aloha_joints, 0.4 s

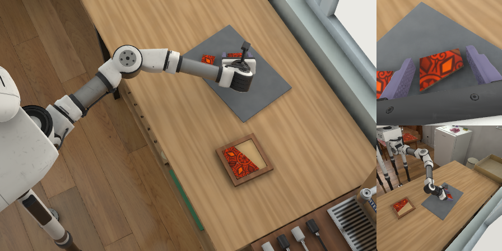R joints -7 98 107 63 126 91 -105, 962 -120 25, 54 59 -60, 74 -68 0, 77. Torso joints 477. Camera 110 -835 1716, 29 33 -90, 74 -67 -1
[-0.125, 1.717, 1.872, 1.094, 2.204, 1.592, -1.832, 0.70, 0.477]

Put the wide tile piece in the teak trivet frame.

[-0.119, 1.716, 1.872, 1.084, 2.202, 1.596, -1.834, 0.51, 0.477]
